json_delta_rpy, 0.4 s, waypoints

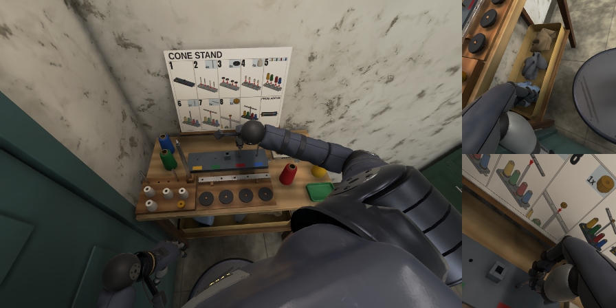R 497 -330 108, 6 -1 -100, 87 -48 6, 0, tips 15 38 124, 23 51 125, 6 54 125, -10 42 60, -22 40 54. L 267 97 -22, -13 25 -96, -34 90 28, 96, tips 15 12 123, 21 -106 124, 4 -106 125, -13 -107 122, -28 -104 102. Base. Head -33 52. Camera 113 -41 661, 52 -33 -79, -54 -84 0

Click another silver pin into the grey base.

{"right": {"position": {"x": 0.0, "y": 0.1, "z": -3.3}, "thumb": {"thumb_x": -0.6, "thumb_y": 5.0, "thumb_z": -1.6}, "index": {"index_x": 0.3, "index_y": -1.2, "index_z": -0.1}, "middle": {"middle_x": -0.1, "middle_y": -3.5, "middle_z": -1.6}, "ring": {"ring_x": -0.1, "ring_y": -0.7, "ring_z": 0.5}, "little": {"little_x": 0.5, "little_y": 0.0, "little_z": 0.9}}, "left": {"position": {"x": 0.4, "y": -0.2, "z": 0.2}, "rotation": {"roll": -0.2, "pitch": -0.2, "yaw": 0.5}}, "head": {"pan": 0.2, "tilt": 0.0}}
